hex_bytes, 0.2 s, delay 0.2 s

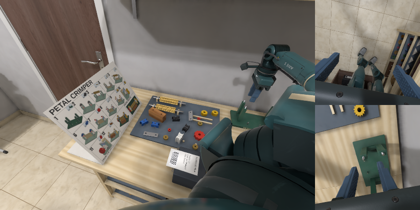R 451 413 537, -1 100 -1, 31 1 95, 39. L -466 287 -59, 0 100 0, 32 0 95, 110. Base. Head -42 41. Camera 586, 0 66 75, 100 0 0

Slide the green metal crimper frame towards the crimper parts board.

7E1815845800800800A55800800800800800800000800800800800800
